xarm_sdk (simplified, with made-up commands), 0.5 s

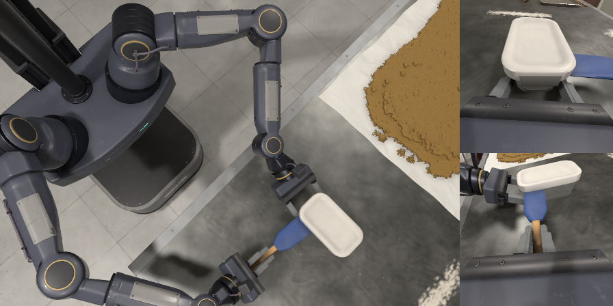R 682 47 56, 11 87 -48, 99 -15 -5, 15. L 691 226 18, 91 -12 -39, -13 -99 0, 76. Camera 593 14 1045, -17 16 -97, 71 70 -1
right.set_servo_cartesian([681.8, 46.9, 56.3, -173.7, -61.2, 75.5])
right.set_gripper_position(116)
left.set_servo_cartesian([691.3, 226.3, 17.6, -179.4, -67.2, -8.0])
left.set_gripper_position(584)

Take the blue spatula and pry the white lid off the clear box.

right.set_servo_cartesian([681.7, 46.6, 61.1, -172.2, -64.9, 74.3])
right.set_gripper_position(0)
left.set_servo_cartesian([691.1, 226.2, 12.2, -178.9, -67.1, -8.4])
left.set_gripper_position(508)
